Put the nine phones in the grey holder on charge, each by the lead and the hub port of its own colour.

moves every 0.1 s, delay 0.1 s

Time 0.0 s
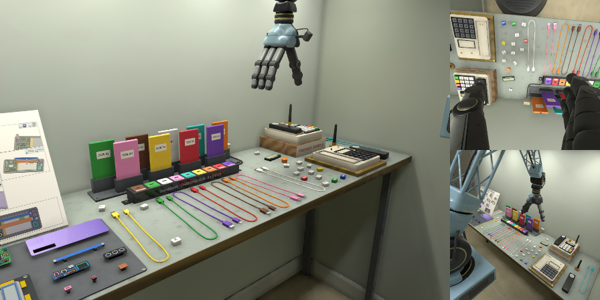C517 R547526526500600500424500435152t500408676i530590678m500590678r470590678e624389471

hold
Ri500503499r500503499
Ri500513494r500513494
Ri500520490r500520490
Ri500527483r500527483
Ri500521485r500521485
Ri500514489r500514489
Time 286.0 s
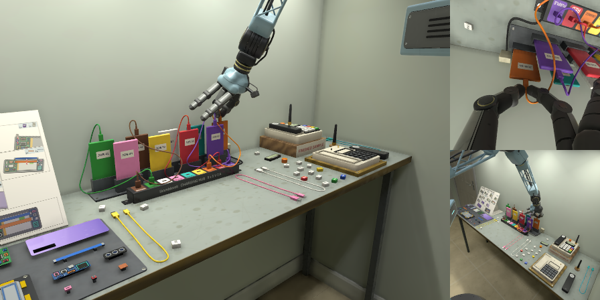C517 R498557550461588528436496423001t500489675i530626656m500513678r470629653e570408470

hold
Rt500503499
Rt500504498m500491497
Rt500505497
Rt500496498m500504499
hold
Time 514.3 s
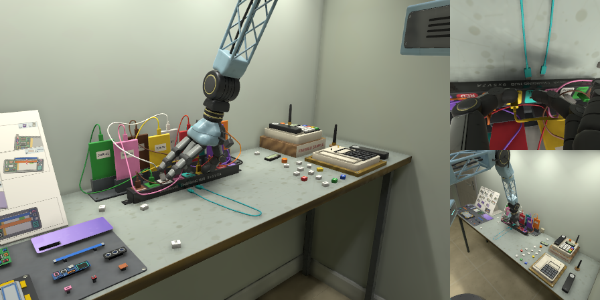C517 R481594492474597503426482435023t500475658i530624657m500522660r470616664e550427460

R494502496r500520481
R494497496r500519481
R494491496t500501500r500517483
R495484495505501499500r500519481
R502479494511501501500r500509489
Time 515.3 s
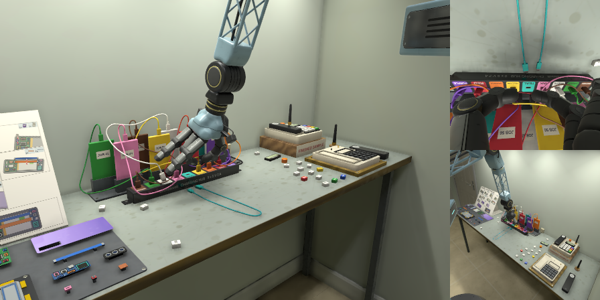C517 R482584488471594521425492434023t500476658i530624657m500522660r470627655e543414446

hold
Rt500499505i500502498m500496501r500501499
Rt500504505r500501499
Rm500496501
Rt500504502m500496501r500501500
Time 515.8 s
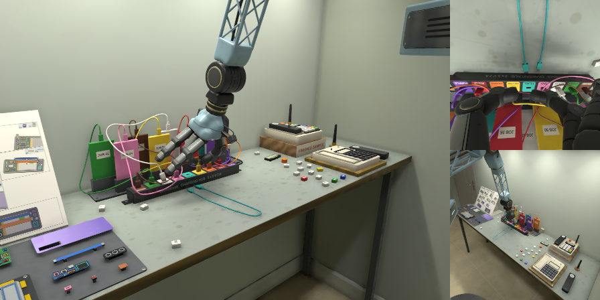C517 R482584488472594521425492434018t500477662i530626656m500519661r470625656e542414445

Rt500502502m500496501r500501500
Rm500496501
Rt500500501m500498501
Rt500499501m500499502r500502498
Rm500500502r500503497
Rt500499501m500501502
Rm500502502r500502498
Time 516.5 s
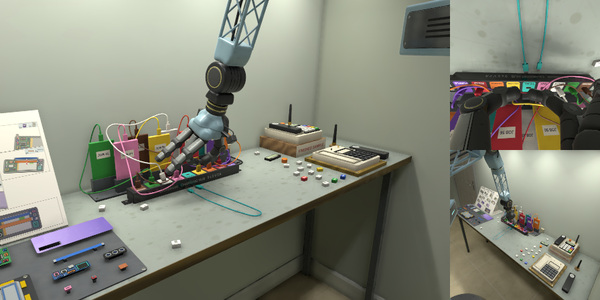C517 R482584488472594521425492434013t500479665i530626655m500515665r470627655e542414445

Rm500502502r500502498
Rt500500501m500502502
Rt500504500m500496501
Rt500508500m500496501
Rt500508500m500496501
Rt500508500m500496501
hold
Rt500503500m500498501
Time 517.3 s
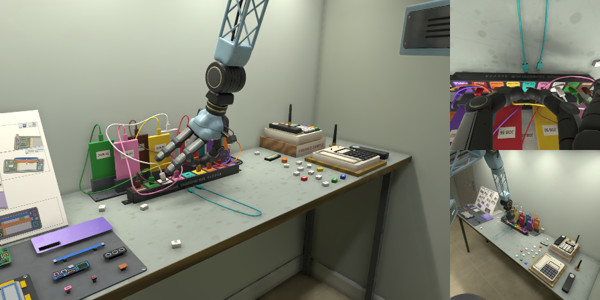C517 R482584488472594521425492434004t500485666i530626655m500513668r470628654e542414445

Rm500500502
Rt500500501m500501502
Rm500501502
Rt500500501m500502502
Rt500499501m500502502
Rt500498502m500502502
Rt500497504m500502502
R500499499t500496505m500502502
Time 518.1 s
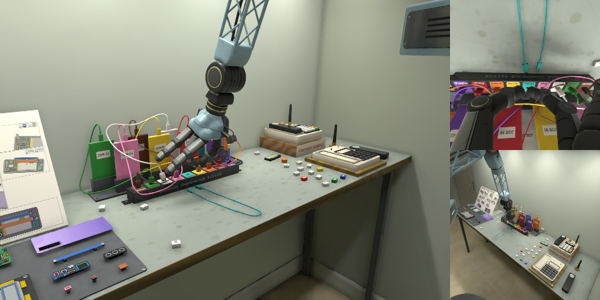C517 R482584488472594521425492434004t500487669i530626655m500514673r470628654e542414445

R499498493501500500500t500495505m500502502
R497496485502500501500t500495504m500502502
R492494477504500502500m500502502
R486492473507501504500m500502502
R478493469510502505500m500502502e471499447
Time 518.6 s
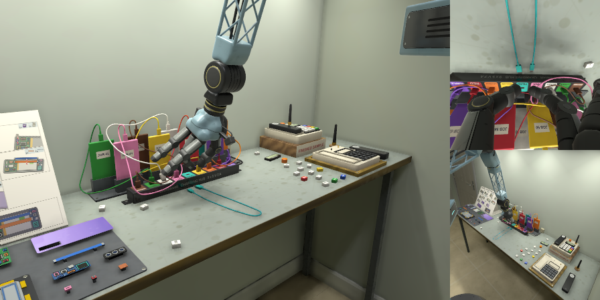C517 R481583483470592524425493434013t500480675i530626655m500517676r470628654e539412439

R472494471512502505500m500503502e469506442
R469497477512501505500e472511444
R469499485510501504500e475516449
R472501494507501503500e482516463
R478502502
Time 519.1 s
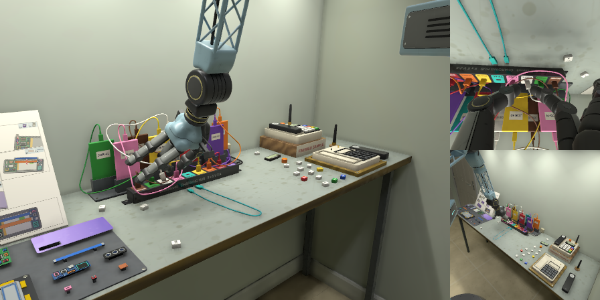C517 R465580470463583541424498435017t500480676i530626655m500520678r470628654e526415413

R488503506
R495501504501500501500
R500500500
hold
hold
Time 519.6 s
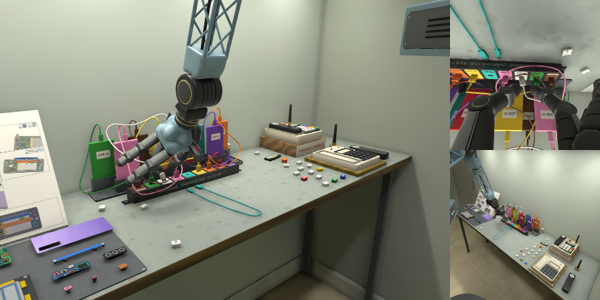C517 R460581472462582543424499435017t500480676i530626655m500520678r470628654e523419408

hold
hold
R498504507
R495508513
R492509515
R491507511
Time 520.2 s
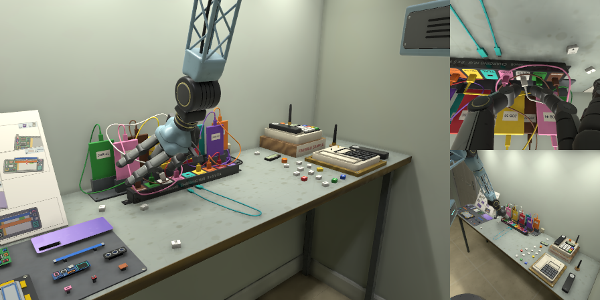C517 R459583475462582543424499435017t500480676i530626655m500520678r470628654e523421410

R493505508500500500500
R496505506
R496503504
R498502503
hold
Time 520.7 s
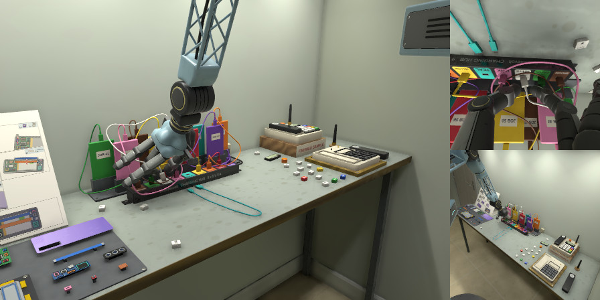C517 R456586478462582543424499435017t500480676i530626655m500521678r470628654e522426411

hold
hold
Rt500508499m500495500
hold
Rt500508499m500495500
Rt500506500m500494500
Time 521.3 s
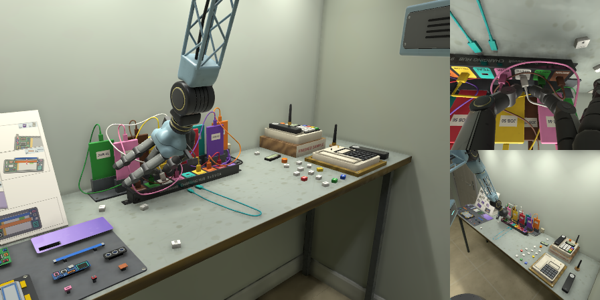C517 R456586479462582543424499435010t500484675i530626655m500518678r470628654e522426412

Rt500508499m500494499
Rt500508499m500493498
Rt500509498m500492497
Rt500509497
Rt500509496m500491497
Rt500509495
Rt500509494
hold
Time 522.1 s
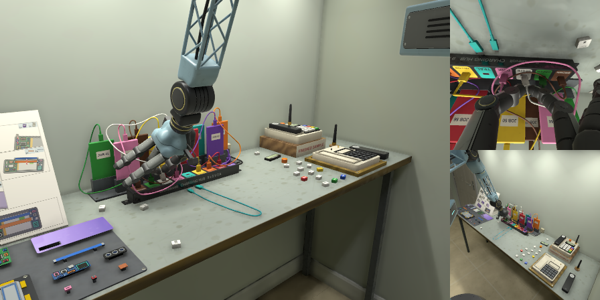C517 R456586479462582543424499435002t500490675i530626655m500516679r470628654e522427411

hold
R502501500
R504501501
R505501502
R505502502
R504503501t500497502m500492497
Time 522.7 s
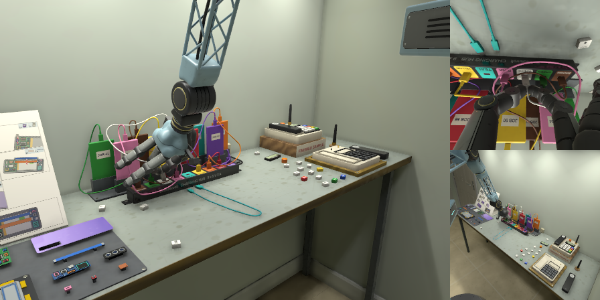C517 R457586479462582543424499435000t500491673i530626655m500515679r470628654e522426412

Rt500495503m500491497
R502504500
Rt500496503m500491497
Rm500491496
Rt500500501
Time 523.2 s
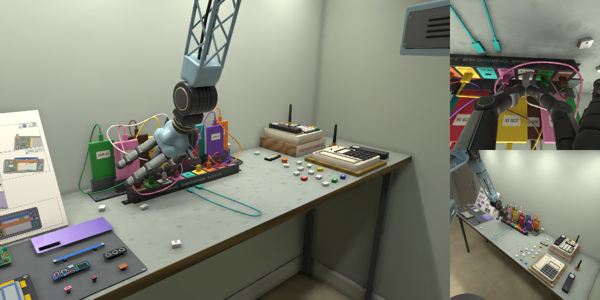C517 R457586480462581543424498435002t500488676i530626655m500513678r470628654e523426413

hold
hold
R502506498502501500500
R502508498503501501500
R502510497503501501500
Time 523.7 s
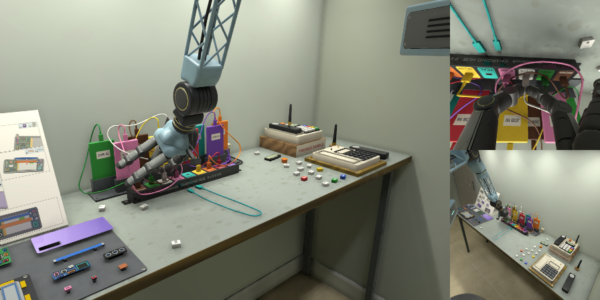C517 R457586480462581544423499436001t500486677i530626655m500511677r470628654e522426412

R502512499t500506497m500495500
R502512499t500508495m500496500
R501510500t500510494m500496500
Rt500511493m500496500
Rt500513494
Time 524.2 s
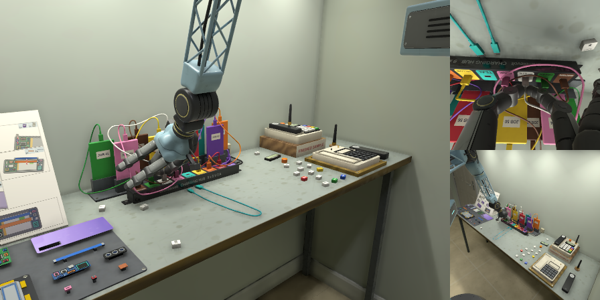C517 R457587479461579547423500436001t500487675i530626655m500511677r470628654e521429410

hold
hold
R500504499
R499500499
R499500499
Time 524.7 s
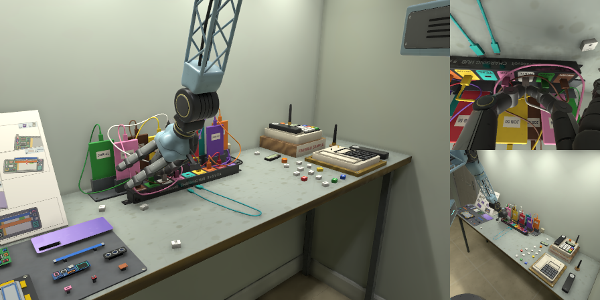C517 R457587479460579547423499436001t500488675i530626655m500512677r470628654e521428410

Rt500502500
Rt500503500
Rt500504500
Rt500501500m500504500
Rt500499499
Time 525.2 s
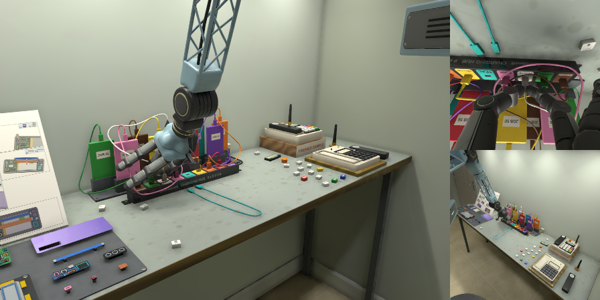C517 R457587479461579547423500436001t500487676i530626655m500511678r470628654e521428409

Rt500498498
Rt500496498m500504499
Rm500504500
Rt500497500m500503500
Rt500499501
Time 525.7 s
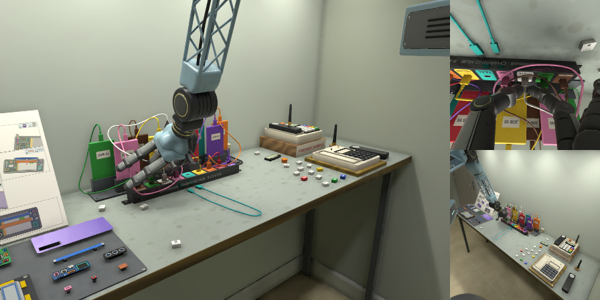C517 R457587479461579547423500436009t500484674i530626655m500517677r470628654e521428409

Rt500501501m500500501
Rt500502501
Rm500499500
Rt500504501
Rt500505500
Rt500506500
R500499499t500505499
R501496497t500504498
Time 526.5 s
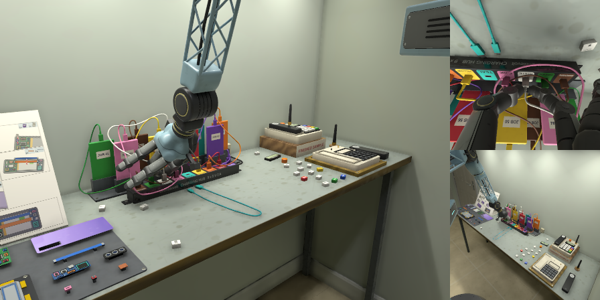C517 R457587479461579547423500436008t500486676i530626655m500517678r470628654e521428409

R503491494t500502497
R507484490t500498498
R510480488t500497499
R511479488t500496501m500501500e506476496
R510482489t500497502
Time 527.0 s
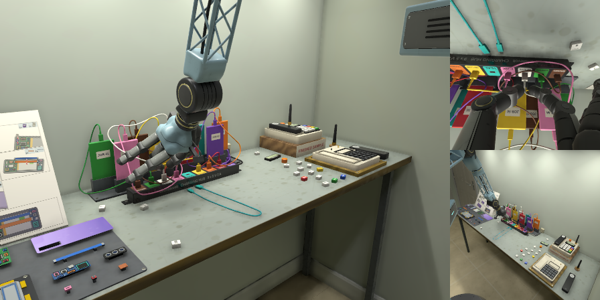C517 R460581475461579547423500436007t500487674i530626655m500517678r470628654e522421407

R506489494
R502496497
R500500500t500499500
hold
R502500499t500483500i500498502m500520499r500497503
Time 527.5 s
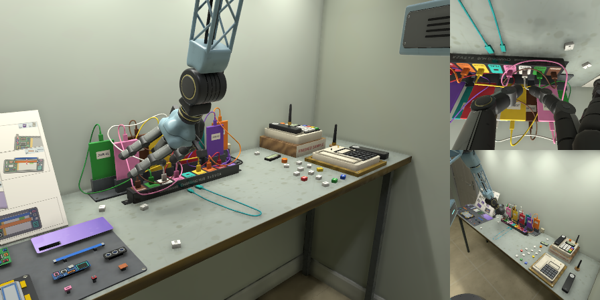C517 R462576473461579547423500436011t500484676i530626655m500518678r470628654e524416406

R506498493499500497500t500473492m500523492
R512497488497499493500t500480487i500499501m500516487
R521498488495497488500t500492483m500502484
R528501493492495485500t500502488m500495490
R530504505489493485500t500504493m500492495
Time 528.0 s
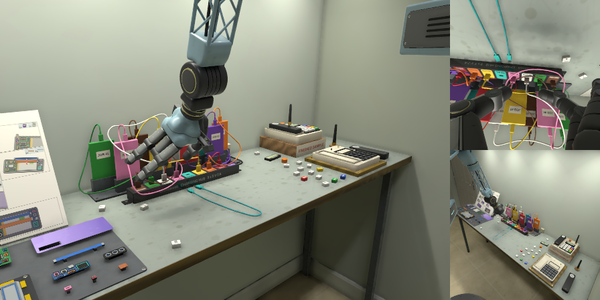C517 R469576468470586542425506434047t500464662i530625657m500534663r470625657e524413401

R529507516486492487500t500503497m500490498
R525510521486492491500t500502500m500490499
R519512521488492495500t500504502m500494500e523502563
R515512518489492497500t500506502m500495500e523506557
R511517519490493499500t500506501m500496500e521514553
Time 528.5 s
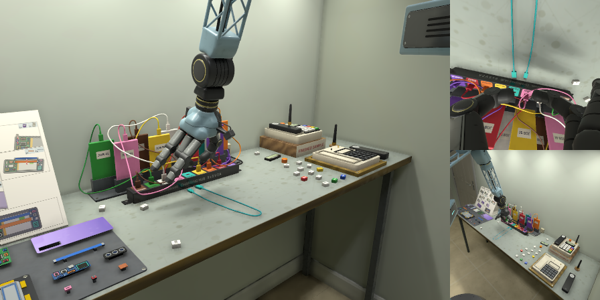C517 R482581475481596519437503423029t500470658i530625657m500523660r470625657e532410423

R507523523492495500500e519522550
R503526520495497501500t500504500e512526538
R498523514t500504499e504524521
R497514506t500504499e500516509
R499506502500500500500t500501499i500499501m500497499e500506503
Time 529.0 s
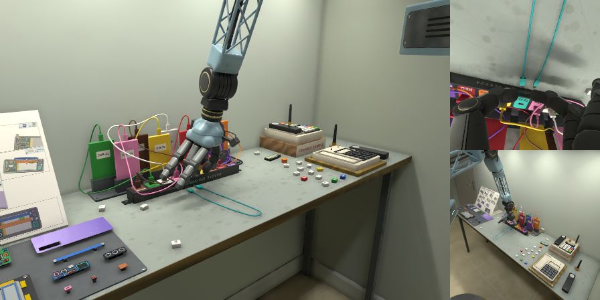C517 R483592484481598509442496419019t500476658i530625657m500519660r470625657e538420443

Ri500500501m500500501
Rt500501500m500501500
hold
hold
R499508501
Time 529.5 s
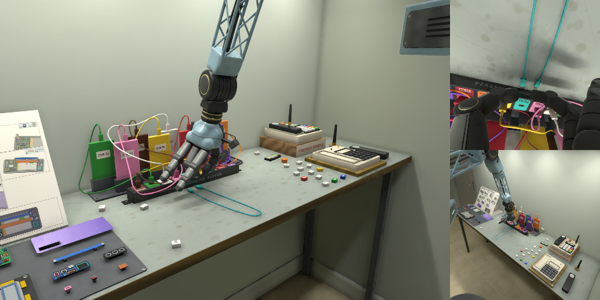C517 R483593484481598509442496419018t500478658i530624658m500519660r470625657e538422443

R499516503i500501499
R499521503
R499518502
R500514500i500502498
R500511500
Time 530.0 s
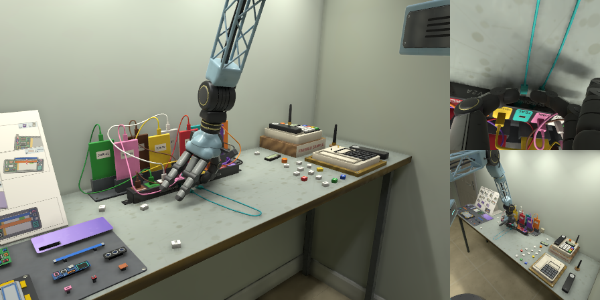C517 R483601485481598509442496419018t500478658i530623659m500519660r470625657e537429445

R500508501
R501507501
hold
hold
Rm500501502
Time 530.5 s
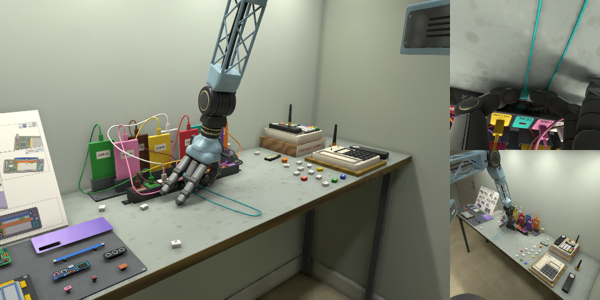C517 R483604485481598509442496419016t500479657i530623659m500518659r470625657e537432446

Rt500500501
hold
Rm500502502
hold
Rt500499501m500503502
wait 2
Rm500503503
Rt500500501i500502498m500502502
Rt500504501m500497501
Rt500505500m500496500
Rm500495500
Rt500499500m500499500
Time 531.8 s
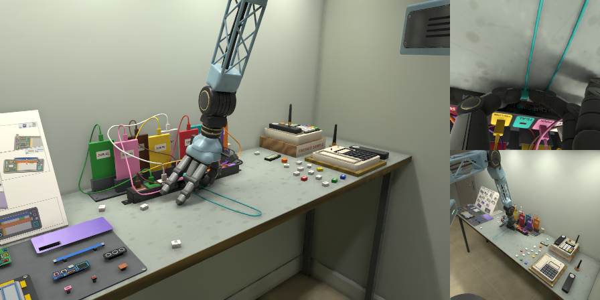C517 R483604486480598509442496419011t500482658i530622659m500516660r470625657e537432447

Rt500501499i500501499m500496498r500498502
Ri500499501r500496503
R500500499t500503499i500498501m500496498r500496504
R500498499i500498501r500497503
R501493499i500498502r500495504
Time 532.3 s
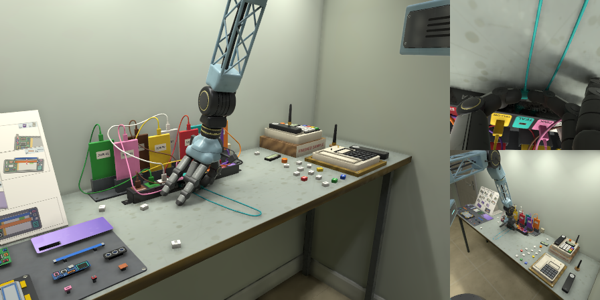C517 R483604485481598509442496419009t500482657i530621660m500515659r470621660e537432446

R503487497i500494504r500498502
R505479496501499503500i500494505m500496499
R505472495503500507500t500503499i500494504m500495499r500501499
R502468499505500511500t500504499i500492505m500494498r500498501
R497467502506500514500t500504498i500492505r500496503
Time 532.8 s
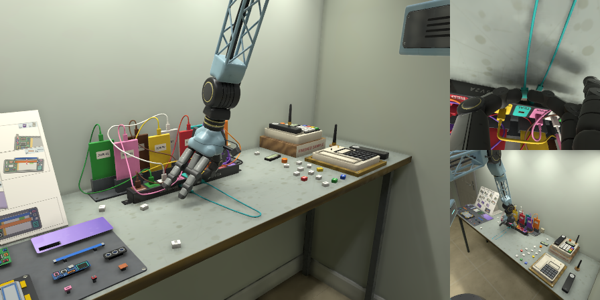C517 R484596484476597511442495418008t500483657i530614665m500514660r470617664e541423449

R489475510506500513500t500505498i500492505m500493497r500497502
R482488517504500509500t500506497i500492505m500492496r500498501
R482505515501500505500i500492505m500491495
R491520508500500502500i500493504m500491496r500501499
R500524501t500505497i500495502m500492496r500503498
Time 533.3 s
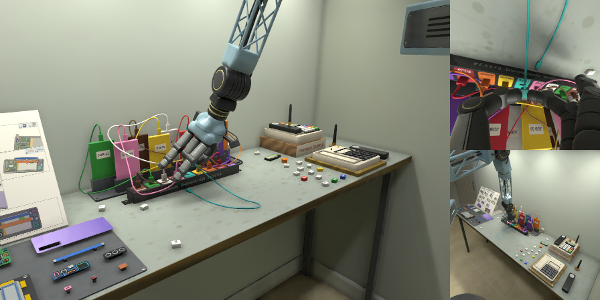C517 R478586489460590518443492418007t500483658i530603672m500514660r470606671e553419461

R503519498
R502511498t500504498i500497501m500493497
hold
Rt500505498m500492496
Rm500491495
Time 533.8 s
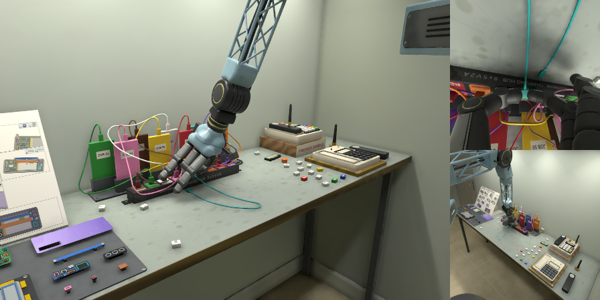C517 R477595489459589518443491418008t500483658i530596676m500514661r470604673e552427463

Rt500504498m500492496
Rt500502499m500496498r500502499
Rt500499500m500499500r500501500
Rm500501500
Rt500499500r500499500
Rt500498500m500502500
Rt500498500i500502499m500503500r500502499
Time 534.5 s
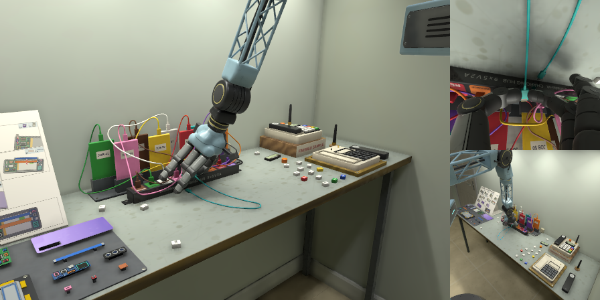C517 R478595489459589518443491418009t500482658i530595676m500515660r470604673e553427464

Rt500494500i500505497m500507500r500508495
Rt500496500i500516491r500511493
Ri500520488m500503500r500515490
Rt500498501i500519488r500511492
Ri500514490r500514489
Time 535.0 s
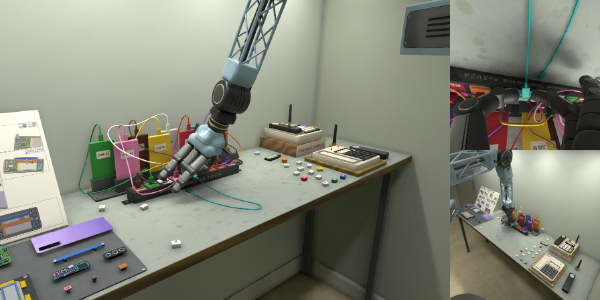C517 R478595489459589518443491418020t500478657i530613666m500521661r470611668e553427464

R500499500i500508493r500511491
Ri500504496
hold
R501496500i500502498r500505496
R502490499r500505496
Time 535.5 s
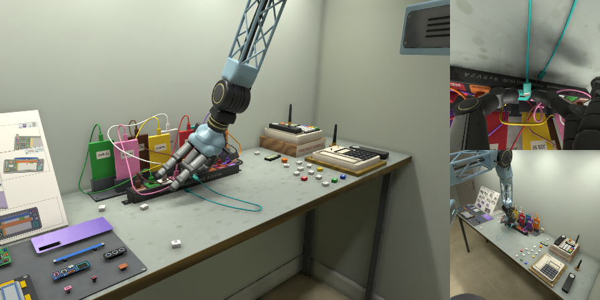C517 R478595489459589518443491418021t500477658i530624658m500521660r470621661e553427463

R503484497500502500500r500503497
R504480494501504500500
R505480492501505499500r500502498
R506484492501505499500
R505490494
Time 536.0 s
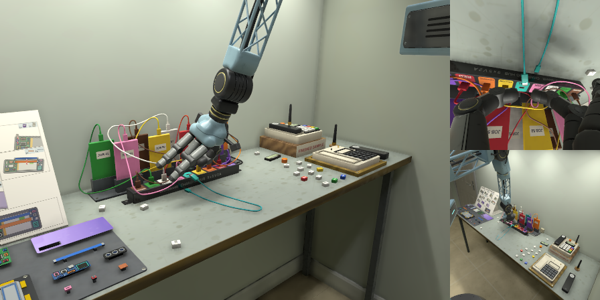C517 R479586486461589521439492421021t500477658i530624657m500521660r470622659e552418459

hold
R500499500
hold
hold
hold
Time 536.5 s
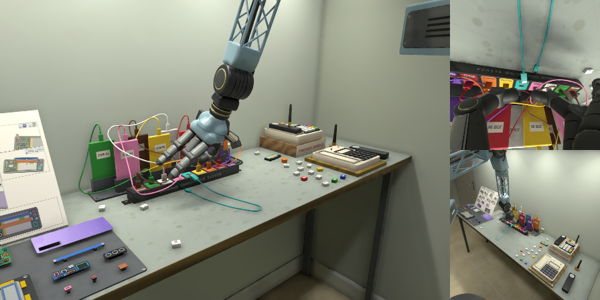C517 R480584486461589522438492422021t500477658i530624657m500521660r470623659e551415456

Rt500503504m500496501r500503497
hold
Rt500503504m500496501
Rm500496501
Rt500501502m500496501
Rt500500502
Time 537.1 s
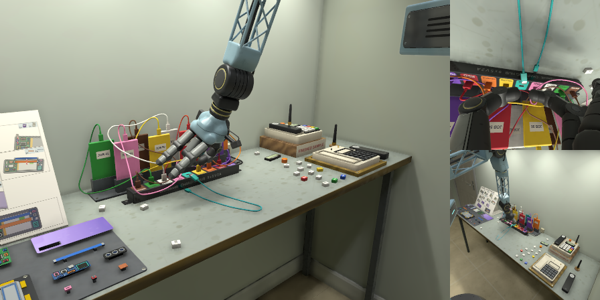C517 R480584486461589522438492422014t500479663i530624657m500516662r470623659e551415456

Rm500499502
Rm500501502
Rt500499501m500501502
Rm500502502
Rm500502502
Rm500502502
R501500499501501501500m500502502
R505505497503501504500m500502502
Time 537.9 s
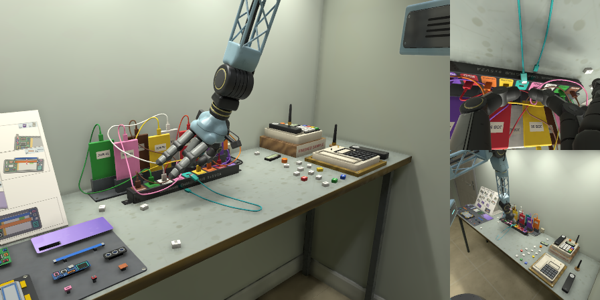C517 R480584486461589522438492422015t500478665i530624657m500517667r470623659e551415456

R509511495507500508500m500502502
R511515495511500512500m500502502e515527527
R510515494513500516500m500502502e510533523
R509517492514500517500m500502502e507542521
R507519493514500517500m500502502e504550518
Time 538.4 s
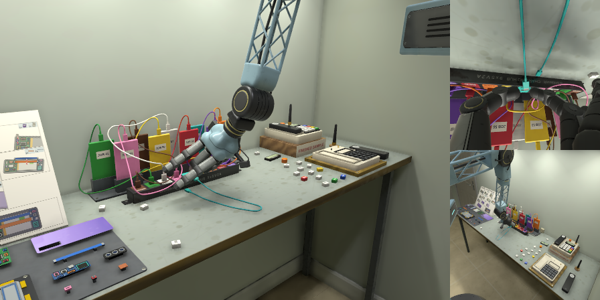C517 R484589484448579534438493422018t500478666i530624657m500520669r470623659e555424465

R503518498510500513500m500502502
R497514501t500500501m500502502
R495508502t500499502m500502502
R498503501501500501500t500497504m500502502
Rt500496504m500502502
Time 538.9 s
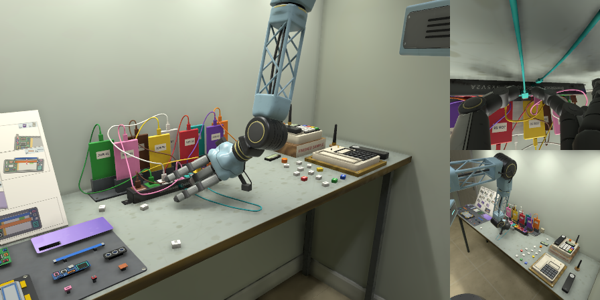C517 R484597483436563544439493421023t500477668i530624657m500523673r470623659e556441470

R501500500t500495505m500502502
Rt500495504m500502502
Rt500494504m500503502
Rt500500503m500496501
Rt500505502m500496501
Rt500505502m500496501
Rt500507501m500496501
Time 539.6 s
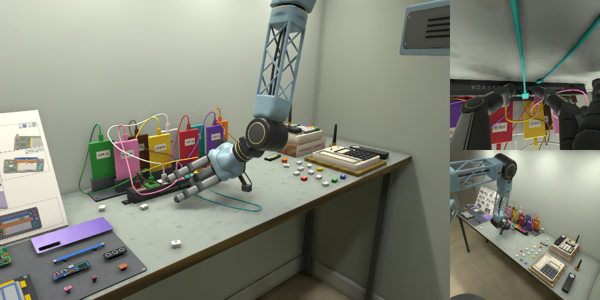C517 R484597483436563544439493421030t500471676i530624657m500524676r470623659e556442470

Rt500508500m500496501
Rt500509499m500496501
Rt500510499m500496501
Rt500510498m500496500
Rm500495500
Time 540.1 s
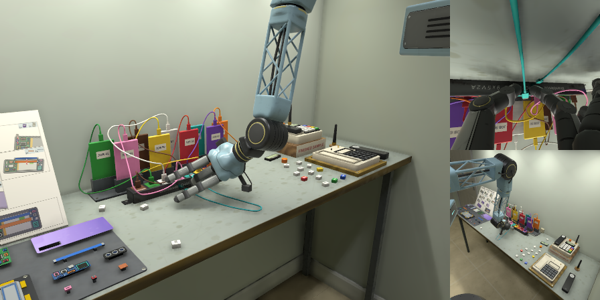C517 R484597483436563544439493421014t500482676i530624657m500519678r470623659e556442470

Rm500494499
Rm500494499
Rm500494499
Rt500503500m500493498
Rt500504500m500493498
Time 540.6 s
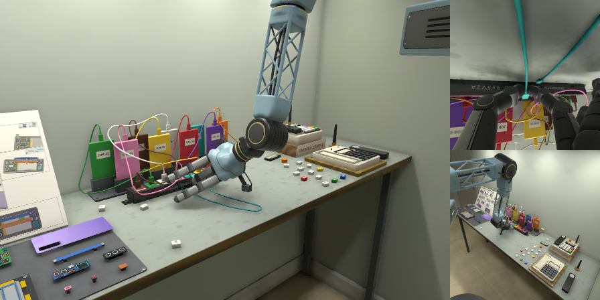C517 R484597483436563544439493421002t500488675i530624657m500513678r470623659e556442470

R501494498497501496500t500506499m500492497
R503486496492504491500t500507499
R503483495488505487500t500506498e500459490
R502488495486505485500t500506497e498462487
R501493497484504484500e489466478
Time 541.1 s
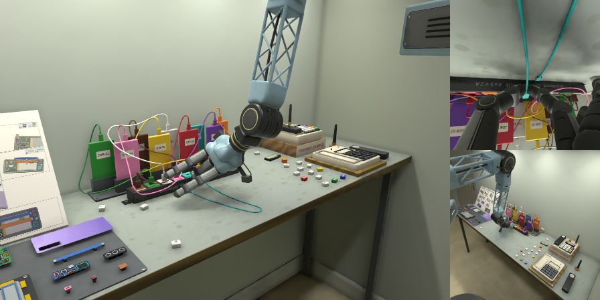C517 R485593481445573540435493424001t500490676i530624657m500514679r470623659e555432468

R500495497484503483500e479466466
R500495497484503484500e470473456
R499495499486503485500e464482449
R497496501487503486500e462491446
R495496501488503487500e463502449
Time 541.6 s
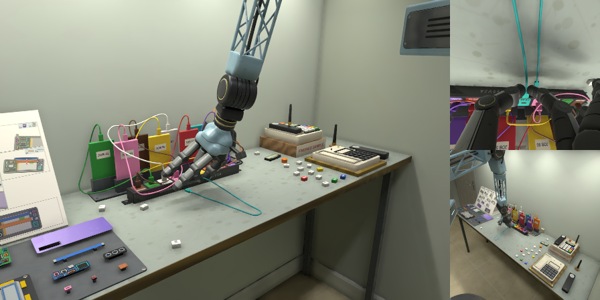C517 R487591480470593521429492430001t500489676i530624657m500513679r470623659e545418451

R497497502489502487500e470508458
R497497502489502487500e478514472
R497498503488502487500
R496499504487502485500e490527498
R494501505486501484500e495536510
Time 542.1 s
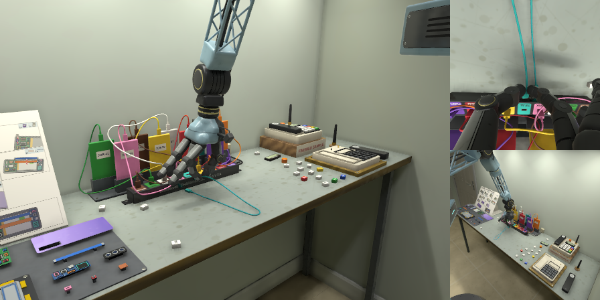C517 R485590480492600501425495434001t500489676i530624657m500513679r470623659e533422435

R494502506486501483500e499544518
R495502507487501485500e504544521
R495501508490501490500
R495499507497500498500
R496498506508500507500
